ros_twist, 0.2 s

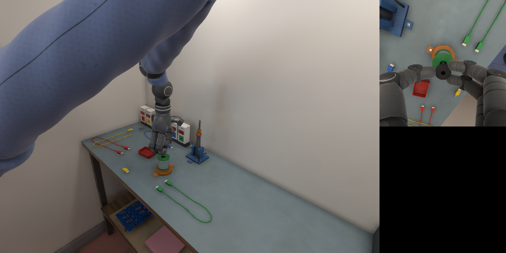R 393 -705 892, 0 -1 -100, -76 65 0, 20, tips 0 -24 158, 15 19 160, -15 18 160. Base. Camera -292 -547 1354, 83 -33 -45, -35 -94 4

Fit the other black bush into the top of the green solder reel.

twist: {linear: {x: 0.001, y: 0.003, z: -0.019}, angular: {x: 0.00, y: 0.00, z: 0.00}}
gripper: {position: 0.005}
thumb: {thumb_x: 0.000, thumb_y: 0.000, thumb_z: 0.000}
index: {index_x: 0.000, index_y: 0.000, index_z: 0.000}
middle: {middle_x: 0.000, middle_y: 0.000, middle_z: 0.000}
cmd_vel: {linear: {x: 0.000, y: 0.000}, angular: {z: 0.00}}
